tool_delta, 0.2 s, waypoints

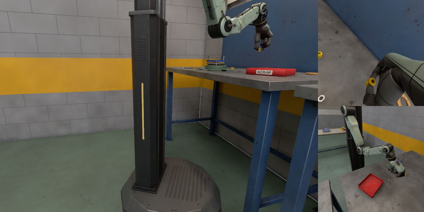R 672 -56 1237, 0 100 0, 83 1 55, 7, tips 23 37 129, 24 72 130, 8 54 78, -13 51 69. Base. Camera 942, 0 26 97, 100 -1 0

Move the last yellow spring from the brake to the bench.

R575532552499500494493t500507498i501494497m500500499r500500498 B500500500
